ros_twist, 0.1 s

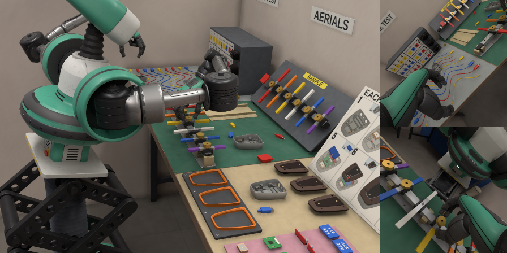R 420 4 74, -1 1 -100, -100 -3 1, 34, tips 15 22 125, 24 71 125, 6 71 125, -10 41 66, -22 39 59. L 399 499 173, 0 1 -100, -90 43 0, 50, tips 15 -14 125, 24 -79 125, 7 -80 125, -10 -40 66, -21 -39 59. Base. Camera -244 -1181 670, 45 79 -42, 88 -48 4

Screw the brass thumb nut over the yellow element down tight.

right_twist: {linear: {x: 0.000, y: 0.000, z: 0.000}, angular: {x: -0.04, y: -0.02, z: -0.08}}
right_gripper: {position: 0.022}
right_thumb: {thumb_x: -0.001, thumb_y: 0.055, thumb_z: 0.000}
right_index: {index_x: 0.000, index_y: -0.051, index_z: 0.005}
right_middle: {middle_x: 0.000, middle_y: -0.050, middle_z: 0.005}
right_ring: {ring_x: 0.000, ring_y: 0.000, ring_z: 0.000}
right_little: {little_x: 0.000, little_y: 0.000, little_z: 0.000}
left_twist: {linear: {x: 0.000, y: 0.000, z: 0.000}, angular: {x: 0.00, y: 0.00, z: 0.00}}
left_gripper: {position: 0.050}
left_thumb: {thumb_x: 0.000, thumb_y: 0.000, thumb_z: 0.000}
left_index: {index_x: 0.000, index_y: 0.000, index_z: 0.000}
left_middle: {middle_x: 0.000, middle_y: 0.000, middle_z: 0.000}
left_ring: {ring_x: 0.000, ring_y: 0.000, ring_z: 0.000}
left_little: {little_x: 0.000, little_y: 0.000, little_z: 0.000}
cmd_vel: {linear: {x: 0.000, y: 0.000}, angular: {z: 0.00}}
